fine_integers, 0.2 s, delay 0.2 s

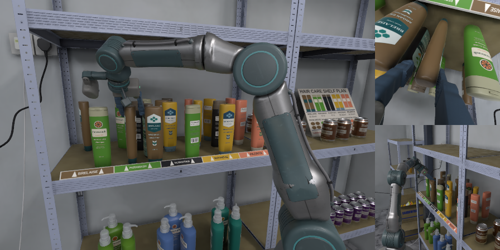R 492 411 1211, 67 -7 -74, 9 100 0, 52. Base. Camera -295 408 1333, 93 -28 -22, -29 -96 1
49217,41101,121088,1105,23947,-476,5212,0,0,0

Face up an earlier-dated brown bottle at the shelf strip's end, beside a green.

49229,41124,121081,1097,23885,-501,573,2,-23,-1
